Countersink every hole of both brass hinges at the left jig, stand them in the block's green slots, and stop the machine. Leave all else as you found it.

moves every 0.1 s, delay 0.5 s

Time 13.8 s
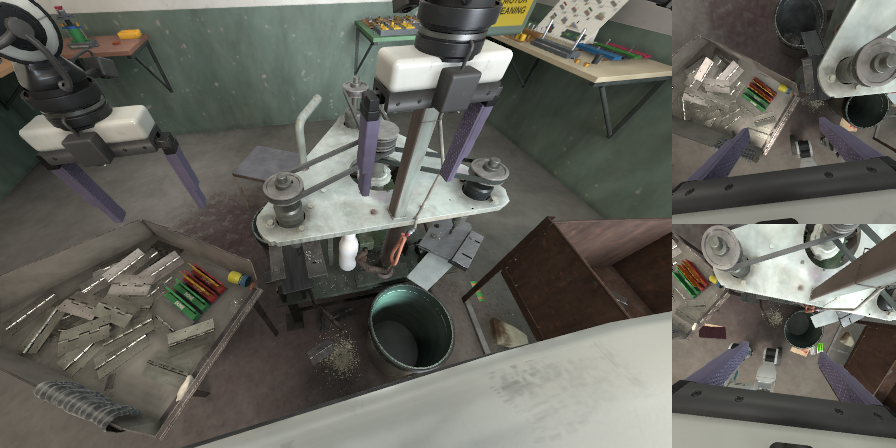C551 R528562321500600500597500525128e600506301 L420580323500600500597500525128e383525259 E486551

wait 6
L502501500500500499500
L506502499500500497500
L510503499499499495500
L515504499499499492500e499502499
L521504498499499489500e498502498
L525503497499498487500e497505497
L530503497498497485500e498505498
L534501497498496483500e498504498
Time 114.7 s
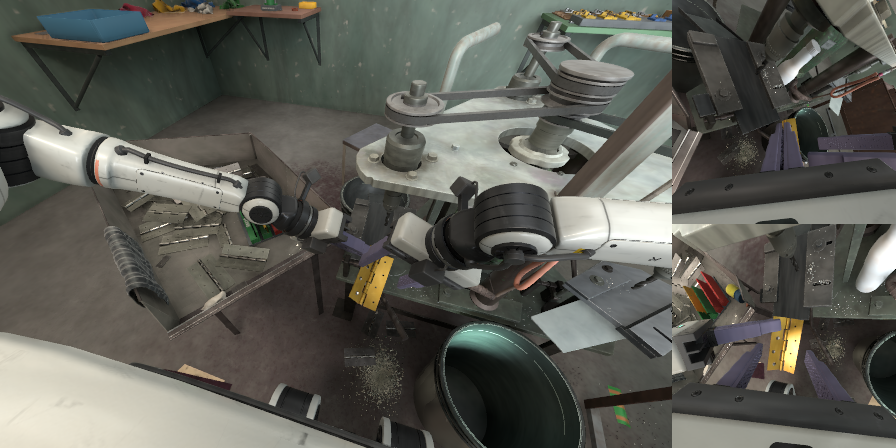C548 R523603311469590532586541469078e613531264 L521610326574566507563434458002e404532309 E515548

R528508487499498493460e511494487
R535514483498498490500 L500500501
R535525483497498487460 L500503505498498500500
R530537485497497485462 L500508510496496501500
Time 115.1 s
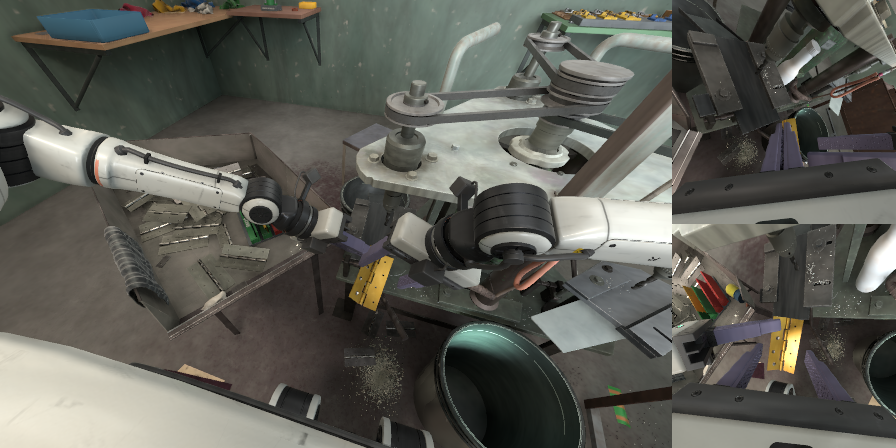C548 R523603311469590532586540469078e613531264 L521610326574566507563434458002e404532309 E515548

R518545491498497486500 L500514517493493502500
R506549497498498489500 L500517525490491503500
R497550501498499490500 L501518531490491502500
R493548503498499491500e471523526 L503517533492492502500
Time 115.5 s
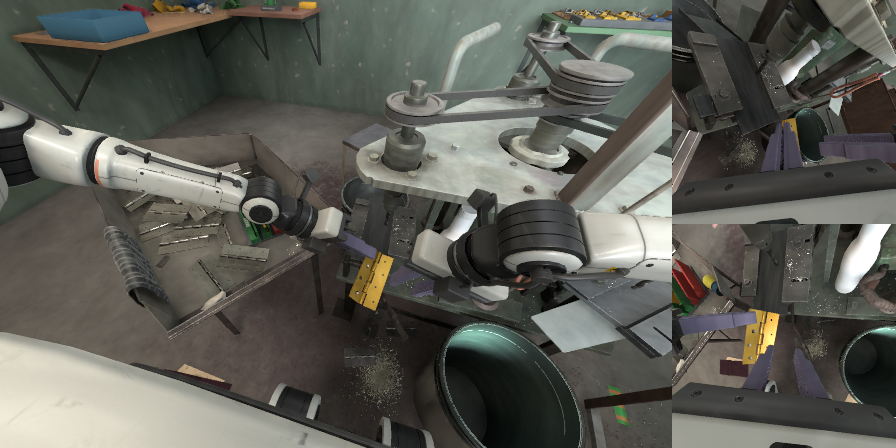C548 R536608305480593529591529470038e618529259 L521610327574566507563434458002e404532309 E515548

R492541504499499493500e472521521 L504513529
R493534503500499495500 L505507525499498500500
R495529499500499497500 L505504521
R498526496 L505501519
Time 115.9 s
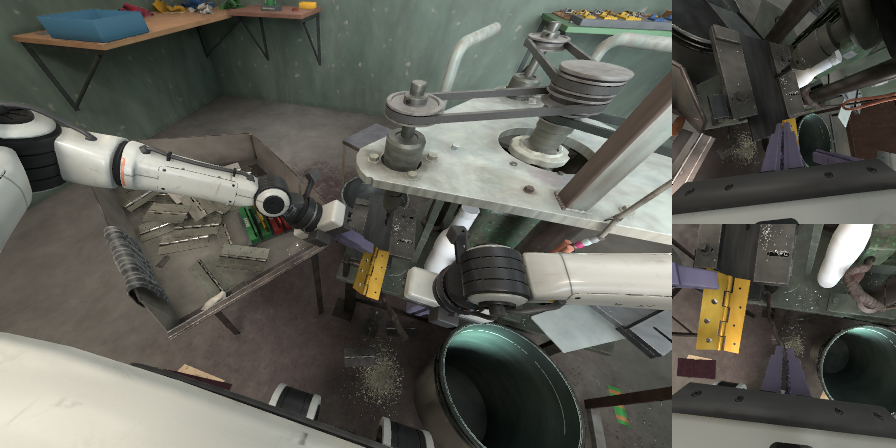C548 R542628302497597525596510473000e614536264 L521616336571570507569432474002e407535310 E515548

R499524497 L506498519500500500500
R500525498 L506496519
R500525499 L506495517
R501522501 L506496515
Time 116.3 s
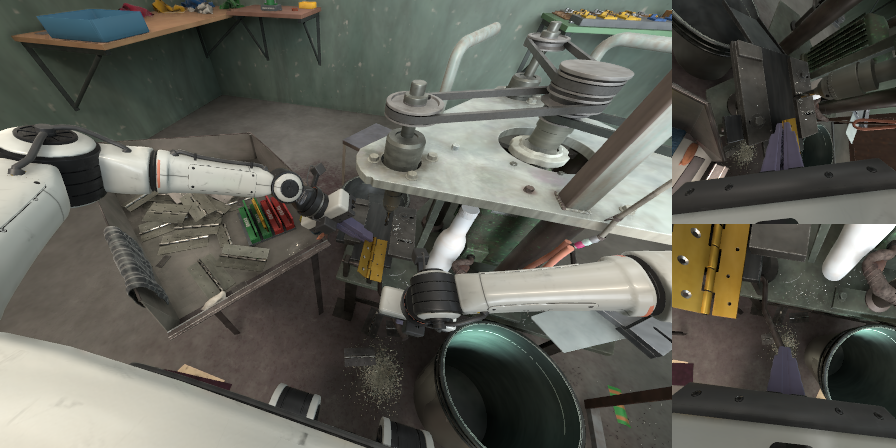C548 R539646303506597524597500474000e602546273 L522621348570571507571432481002e413543312 E515548

R501516502 L505497511e509498503
R501510502 L503498507
hold
hold
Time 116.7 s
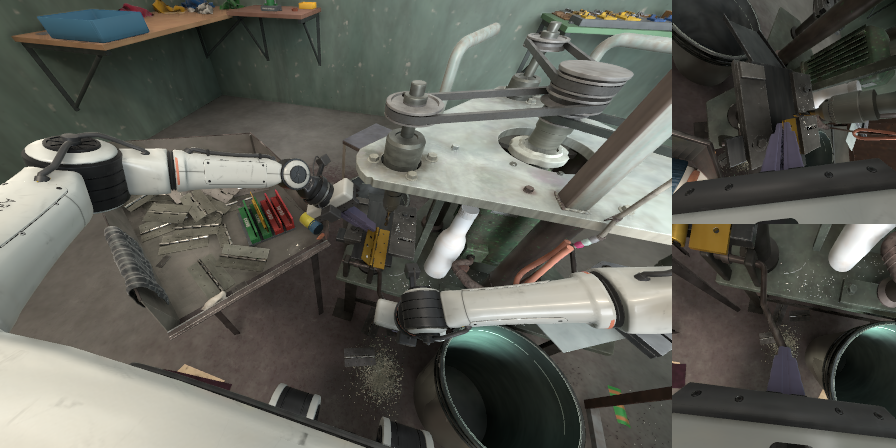C548 R539656302507597524597500475000e599553273 L525620356570571507571432481002e417546313 E515548

hold
hold
hold
R501508503 L500499501
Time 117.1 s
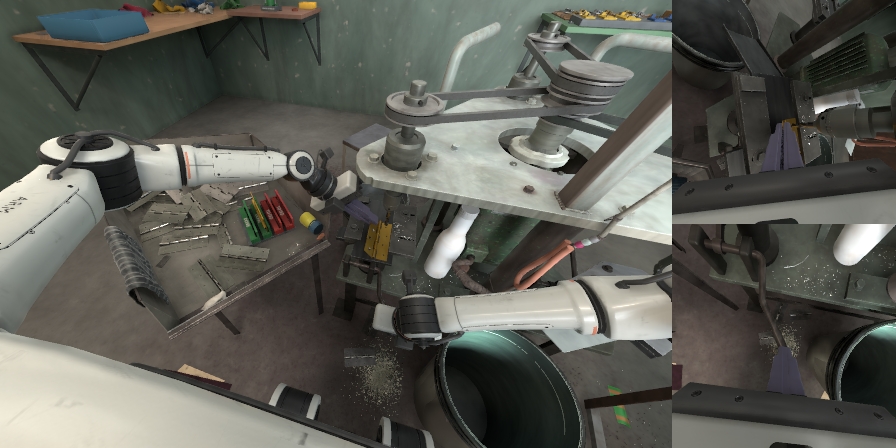C548 R539661302507597523597500475000e597557273 L527619360570571507571432481002e421546315 E515548

R501514504 L500497501
R502514504
R502511504 L500499500
hold
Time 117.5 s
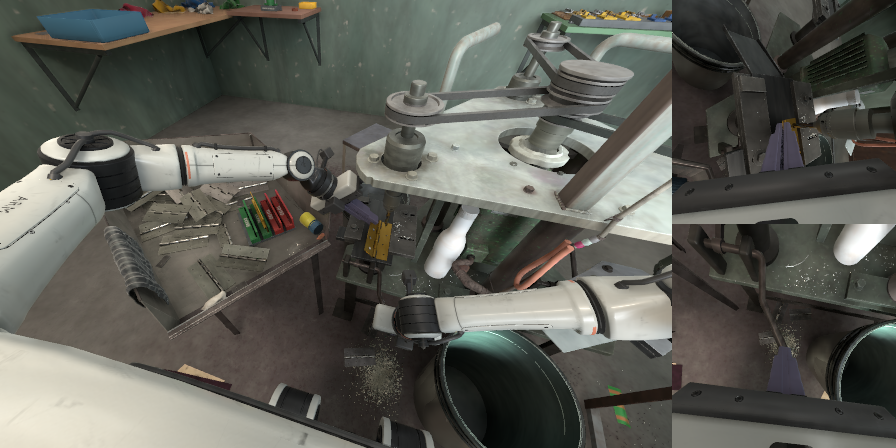C548 R539661302506597523597500475000e597557273 L527619360570571507571432481002e421546315 E515548

L500500500
hold
hold
R501499502 L500501500
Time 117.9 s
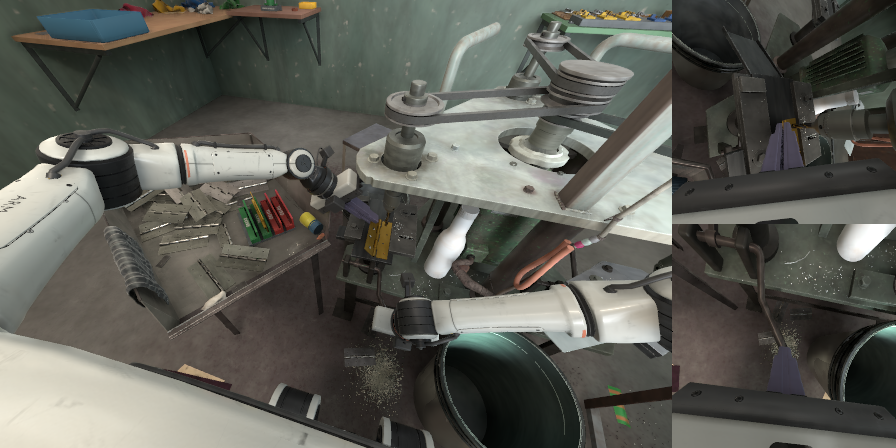C548 R539665303506597523597500475000e596559273 L527618360570571507571432481002e421546315 E515548

R500494501 L500502500
R500491500 L500502500
R500491500 L500503502
L501502511
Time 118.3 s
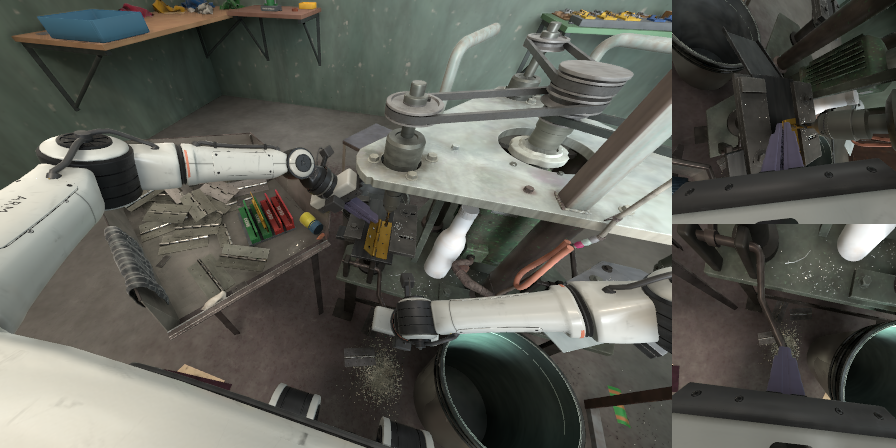C548 R539665303507597523597499475000e596559273 L527618360570571507571432481002e421546315 E515548

L501501520
R501501501 L501500519
L501500513
hold
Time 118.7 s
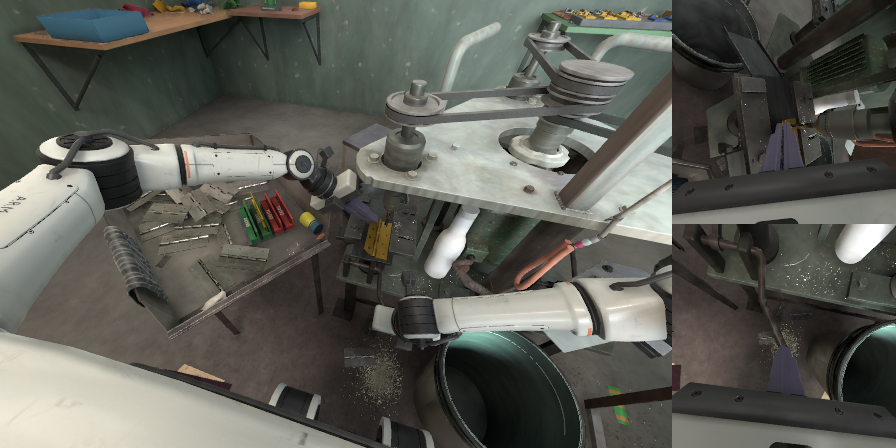C548 R539662302507597523597499475000e597558273 L527619360570571507571432481002e421546315 E515548

L500500502
L500500501
hold
hold
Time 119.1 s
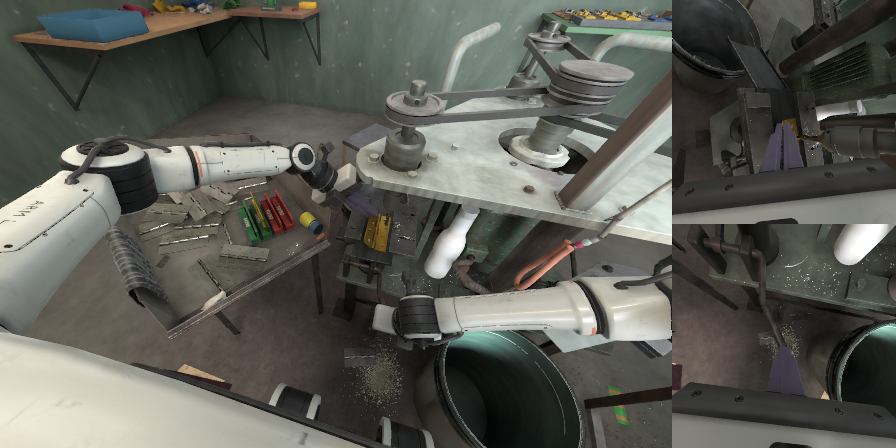C548 R539661302507597523597500475000e597557273 L527619367570571507571432481002e425549315 E515548

hold
hold
R501508503 L500499500
R501514504 L501497501
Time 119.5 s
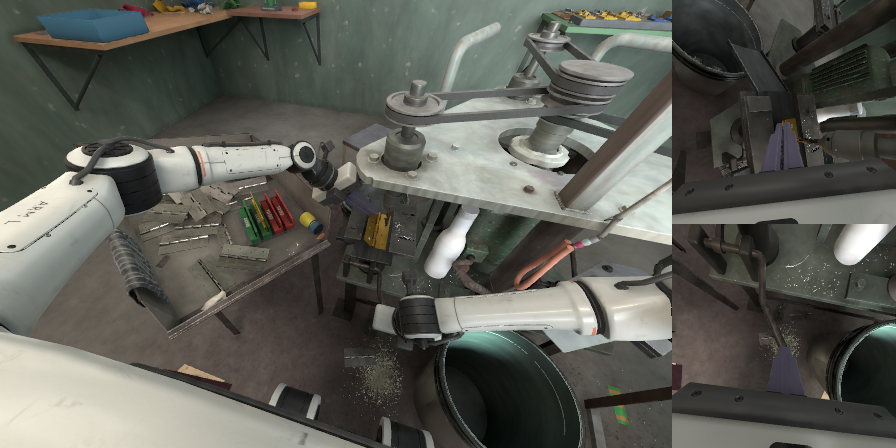C548 R539661302506597523597500475000e597557273 L527619368570571507571432481002e426549315 E515548

R502514504
R502510504 L500499500
R501507504
L500500500
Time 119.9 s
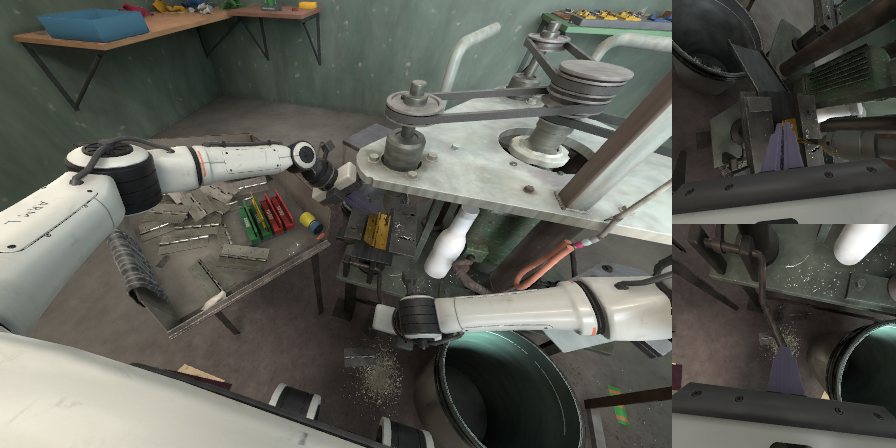C548 R539662302506597523597500475000e597557273 L527619368570571507571432481002e426549315 E515548

hold
R501504503
R501499502 L500501500
R501494501 L500502500
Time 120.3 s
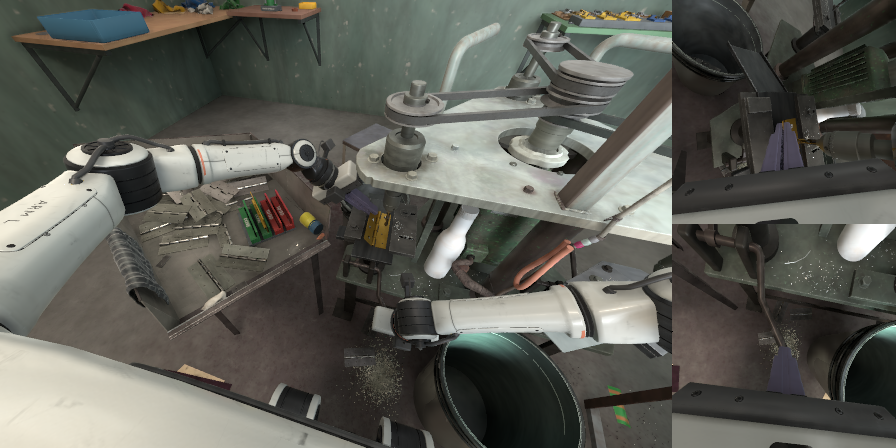C548 R539665303506597523597500475000e596559273 L527618368570571507571432481002e426549315 E515548

R500491500 L500503500
R500491500 L501502502
L505502510500500501500
L509501518
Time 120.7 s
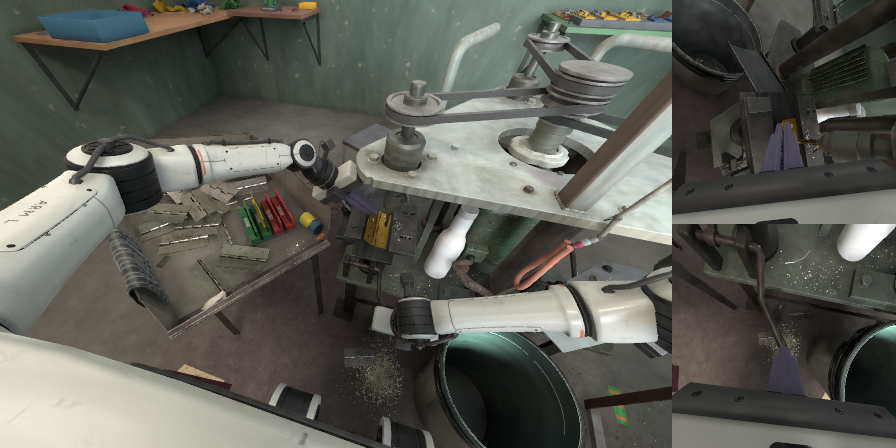C548 R539665303507597523597499475000e596559273 L527618368570571507571432481002e426549315 E515548

L508501517
L505501512
L503500506
L501500502
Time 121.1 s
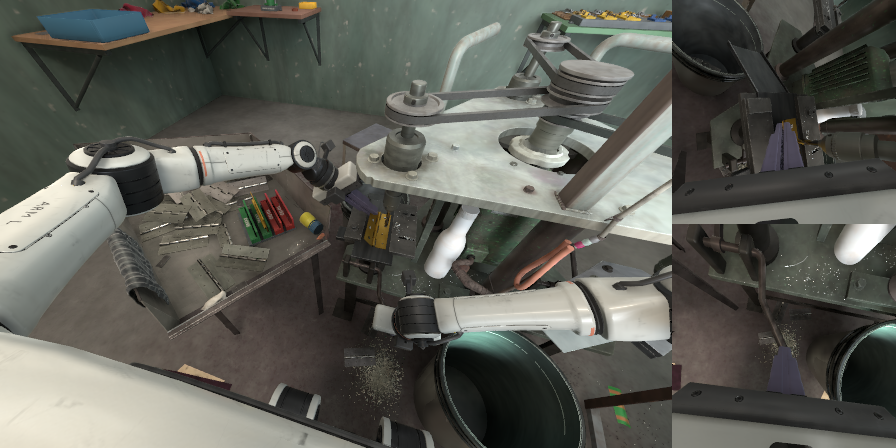C548 R539661302507597523597499475000e597557273 L528619369570571508571432481002e427550315 E515548

hold
hold
hold
hold
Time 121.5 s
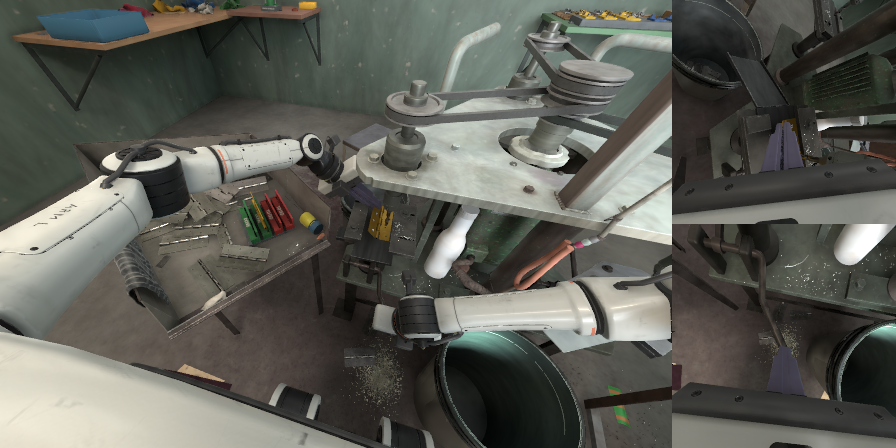C548 R539661302507597523597499475000e597557273 L531619375570571507571432481002e435552316 E515548

R501507503 L500499500
R501513504 L500497501
R502514504
R502511504 L500499500
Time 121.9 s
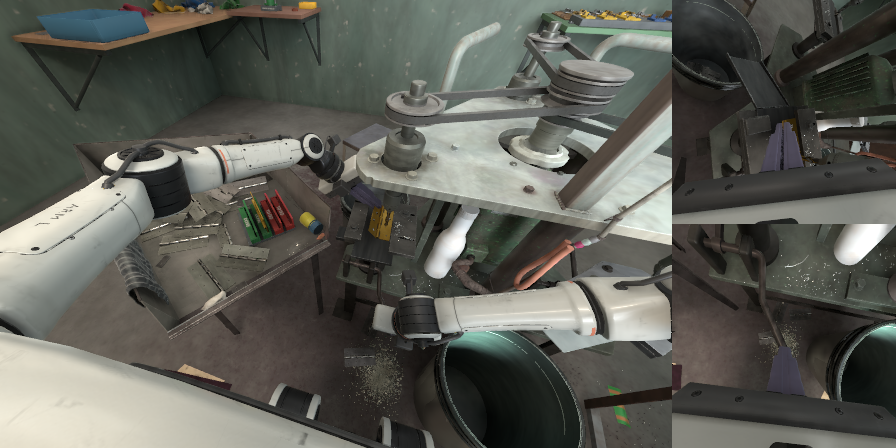C548 R539661302507597523597499475000e597557273 L531619375570571508571432481002e435552316 E515548

hold
L500500500500499500500
hold
R501504503
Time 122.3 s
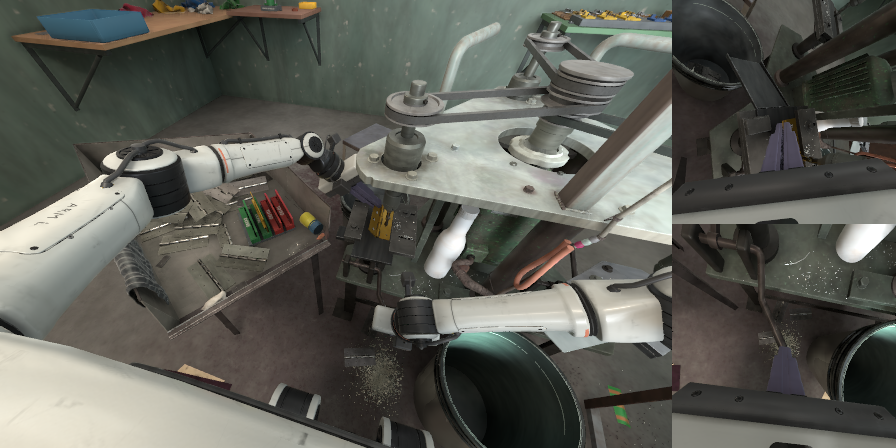C548 R539665302507597523597499475000e596558273 L531618376570571508571433481002e435551316 E515548

R501499502 L500501500
R501494501 L500502500
R500491500 L500502500
R500491500 L500502502500500500500
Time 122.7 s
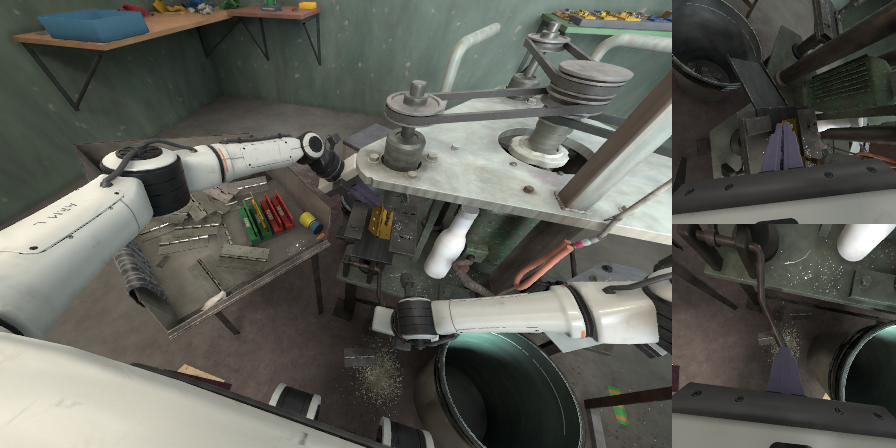C548 R539665303507597523597499475000e596559273 L531618376570571508571433481002e435551316 E515548

L501502511
L502501520
L502500519
L501500512
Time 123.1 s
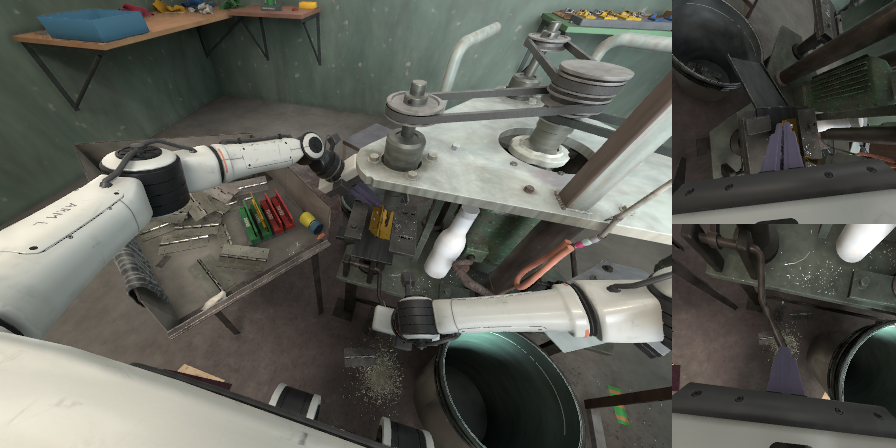C548 R539663302506597523597500475000e597559273 L531618375570571508571433481002e435551316 E515548

L500500506
hold
hold
hold
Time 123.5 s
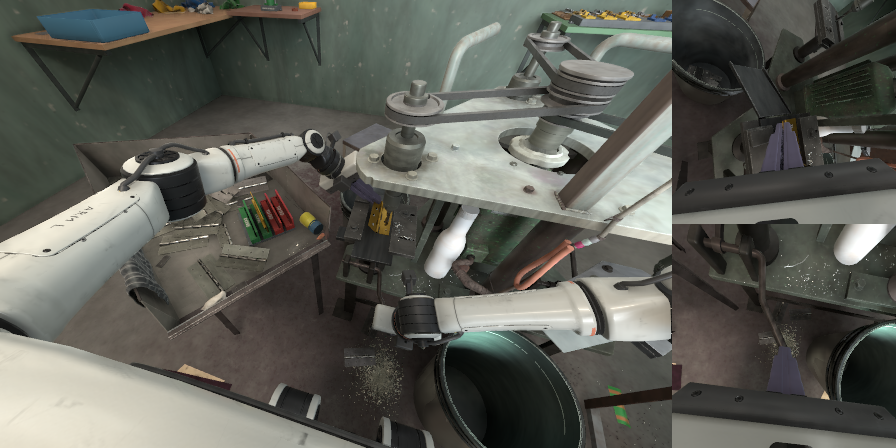C548 R539661302507597523597499475000e597557273 L531619381570571508571432481002e441553316 E515548

hold
hold
R501508503 L500499501
R501514504 L500497501
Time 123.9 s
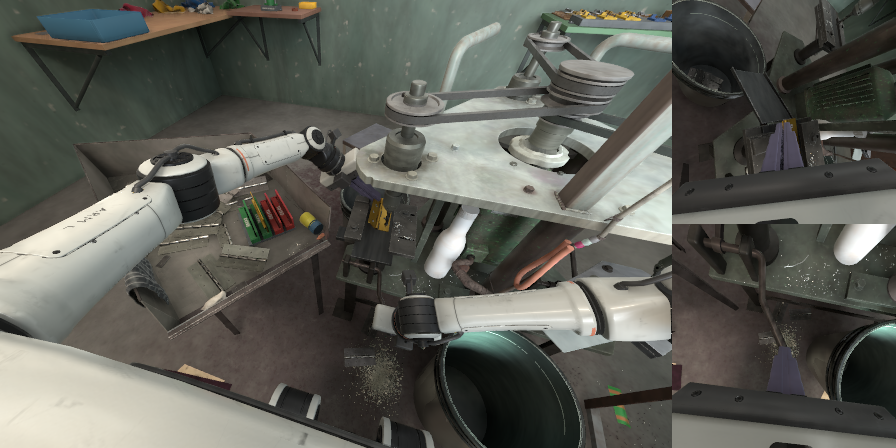C548 R539661302507597523597499475000e597557273 L531619383570571508571432481002e446553316 E515548

R502513504
R501510504 L500499500
hold
R501505503
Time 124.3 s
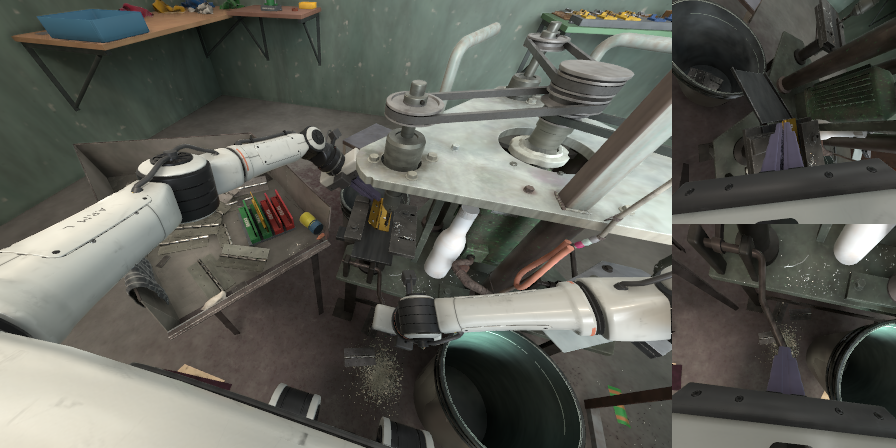C548 R539662302507597523597499475000e597557273 L531619383570571508571433481002e445553316 E515548

hold
R501504503
R501499502 L500501500
R501494501 L500502500
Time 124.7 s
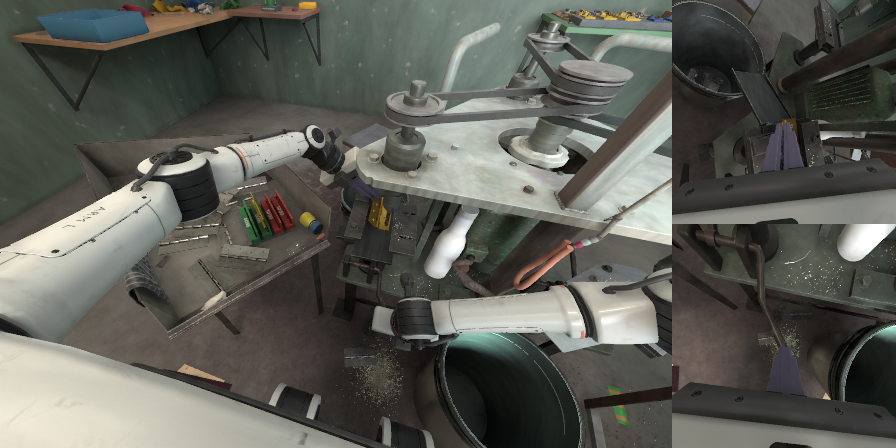C548 R539666303507597523597499475000e596560273 L531618383570571508571433481002e445553316 E515548

R500491500 L500503500
R500490500 L500503499
R500489500 L498502492e487496502
R500486500 L496500482e471492502
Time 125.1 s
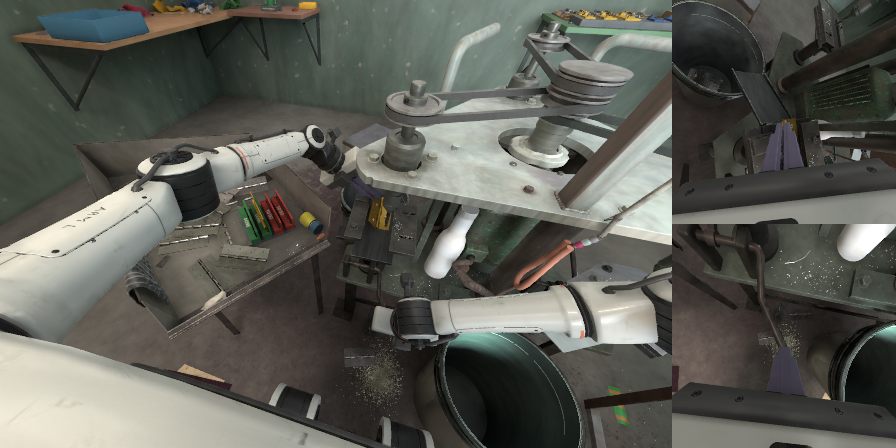C548 R539665303507597523597499475000e596560273 L531618383570571508571433481002e446553316 E515548

R500480501 L492499470e458490501
R501475501e506483501 L490499461
R501473503e506480501 L488500457
R502475504 L489499457
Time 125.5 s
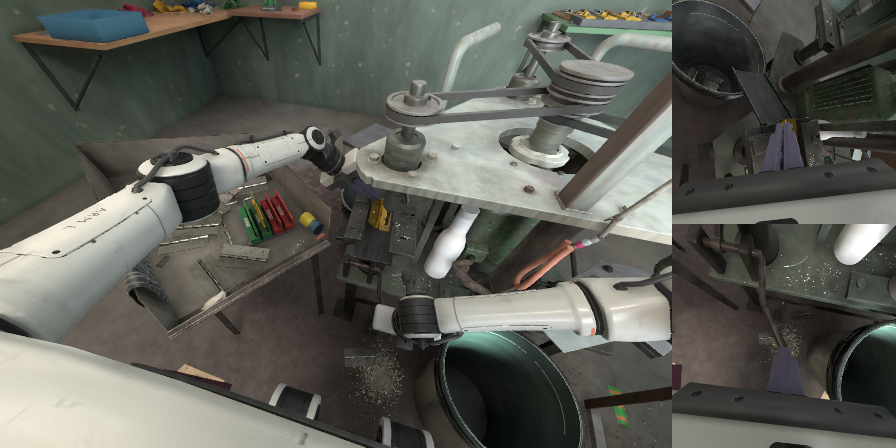C548 R539661302507597523597499475000e597557273 L531619383570571508571432481002e445554316 E515548

R501485503 L492500464
L495499475
L498499487
hold
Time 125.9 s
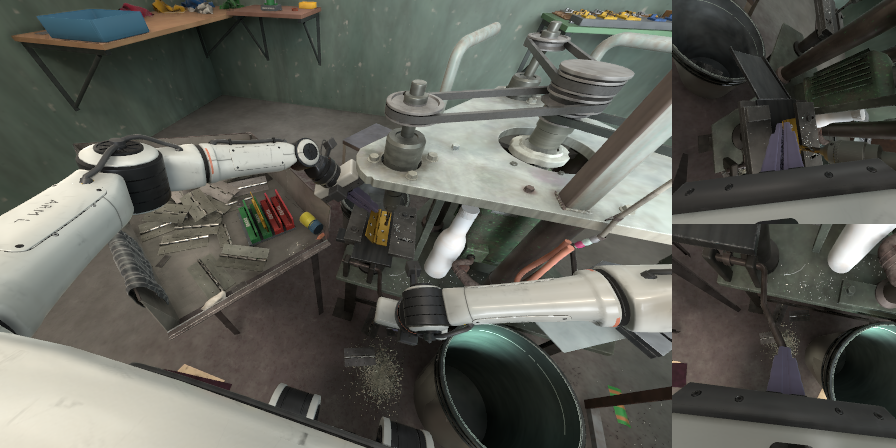C548 R539651302507597524597500475000e599552273 L528619369569571509572433481002e429549316 E515548

hold
L500500499
L500500499
hold
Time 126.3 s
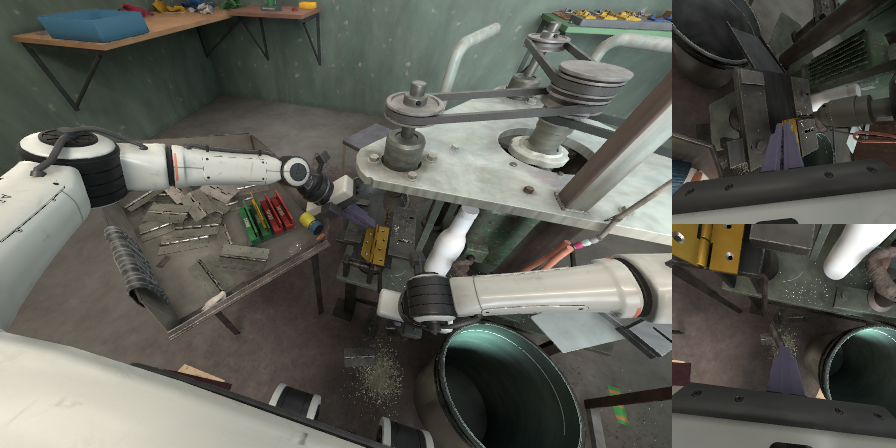C548 R539646303506597523597500475000e600547273 L524619356570571509571433481002e418545314 E515548

hold
hold
hold
R503492499 L498500491
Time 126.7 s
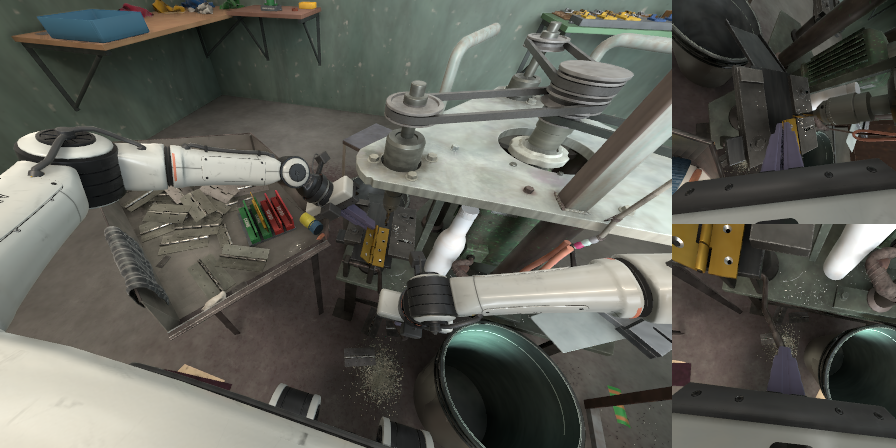C548 R539646303506597524597500475000e601547273 L524619355570571508571433481002e417544314 E515548

R507482498 L494499481
R512468497 L489494469
R517457496 L484486463501501501500e477472493
R521446495 L478471474505509507500
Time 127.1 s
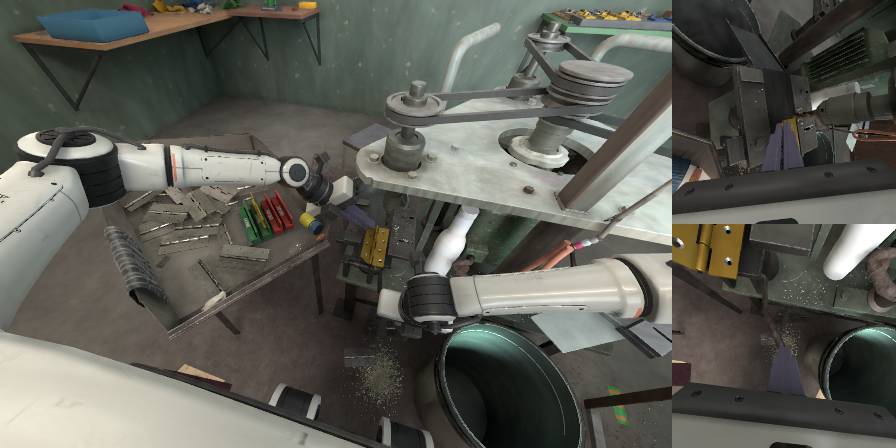C548 R539646303506597524597500475000e601547273 L524619355570571508571433481002e417544314 E515548

R523439494500500500500 L473458492510519513500
R524435494501500500500e525459469 L468455502513526518500
R524434494503500499500 L465459504516530521500
R524433495505500498500 L463463506518532520500e499471495
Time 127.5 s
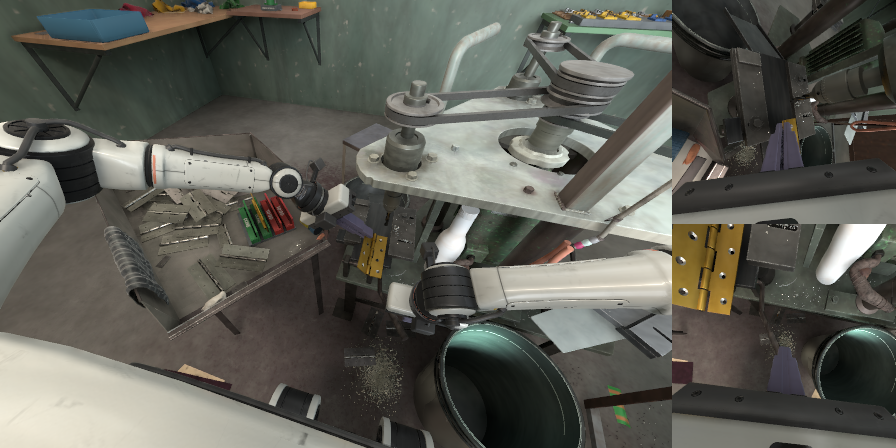C548 R543636302506597524597500475000e605542271 L521618345569571508572433481002e412541312 E515548

R524433496506500498500 L461469507520532517500e492476491
R523433496508499498500 L458477508522533512500e481487486
R523433496510499498500 L456484508523534508500e470498480
R522431497512499497500 L456490508524534504500e462507474
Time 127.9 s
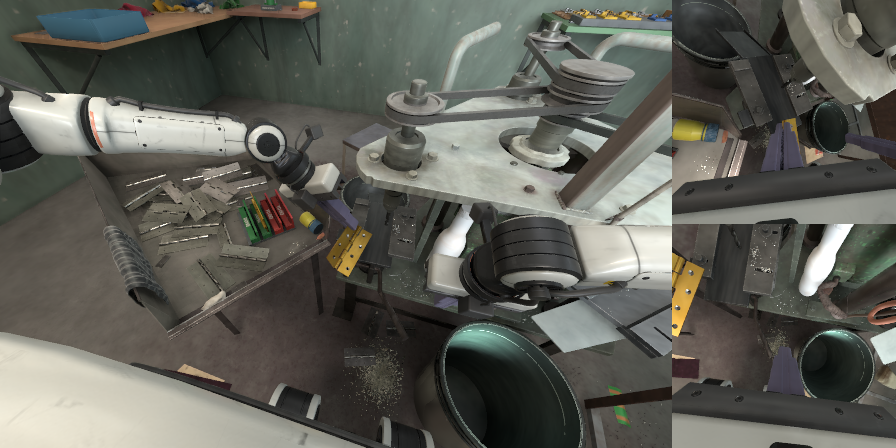C548 R553608300506596526597501475000e616525260 L508601342555584503573454450002e406527309 E515548

R522431498514499497500 L457495508524534501500e457516468
R521430499516499497500 L457499508523534498500e456521462
R521430499517499496500 L458502507522533497500
R519433499518499496500 L460504506521531496500
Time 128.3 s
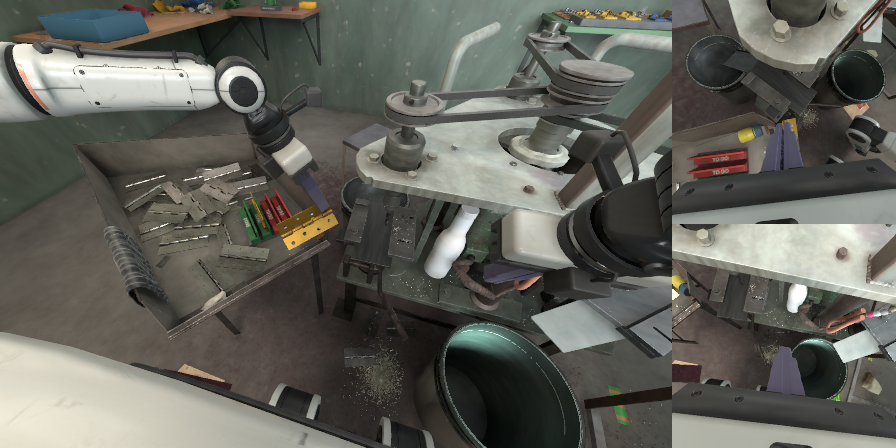C548 R563579298507593537597502476000e625513242 L491589344537592510545491411002e401518305 E515548

R517438499518499496500 L463505505520530496500
R517441499518499496500 L465505504519529496500
R516441499518499497500e502505479 L466505503518528496500
R516440498519499497500e501505480 L466506503518528496500
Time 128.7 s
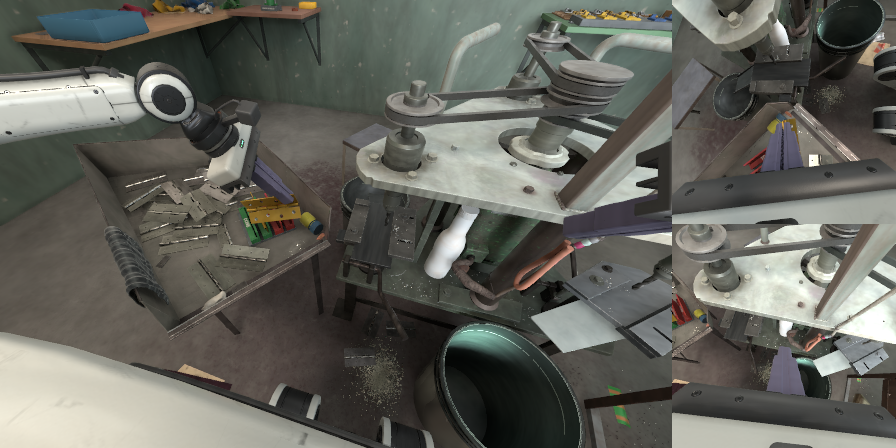C548 R572549297510582557598503479000e630509224 L472588348546586522496526404002e383524291 E515548

R516436498521499496500e501506482 L466509503519528495500
R517431498522498496500e501507485 L468513502518526495500
R517428497523498496500e501507488 L477517501513518497500
R518426496524498495500e501507490 L489517501507510500500
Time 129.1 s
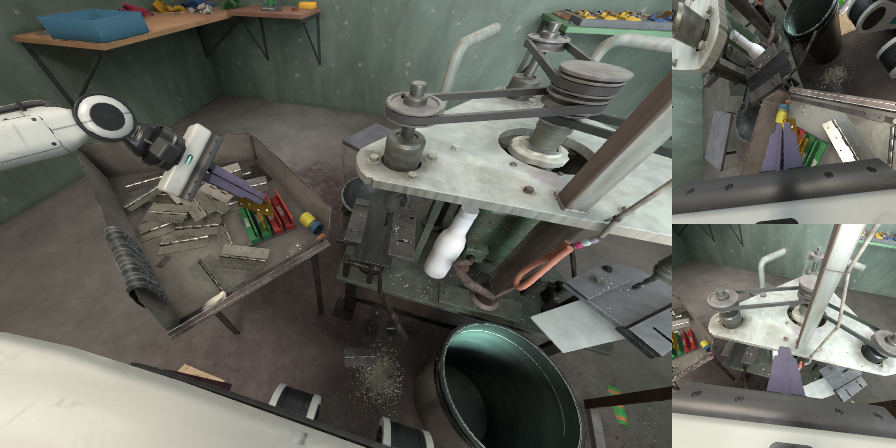C548 R580522296512563577598503482000e631511212 L456590350562576522461553425002e372533275 E515548

R519426495524498495500e501507492 L496511500503504501500
R518427494523498496500e501505495
R515434494521499497500e500501497
R513445496518499497500
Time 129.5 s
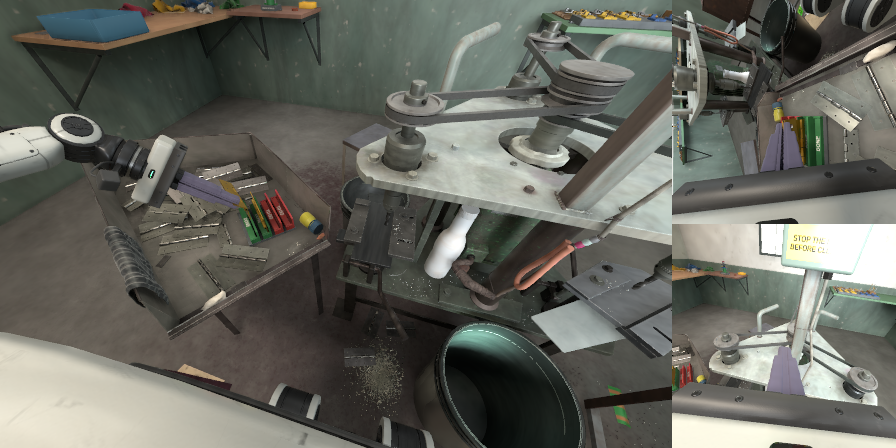C548 R587492295512535593599503486000e632513204 L442594351574566514443572460002e370535271 E515548

R509460498514499497500
R506474498509499498500
R503488499505500499500 L500500500501500499500
R501496500502500500500
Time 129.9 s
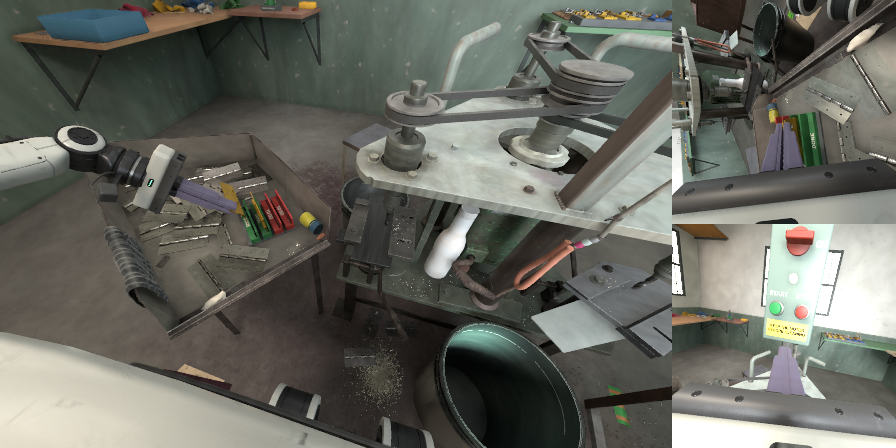C548 R595461292511501599599501489000e632515201 L440598350575566512441573467002e370536272 E515548

L500500500
hold
hold
hold
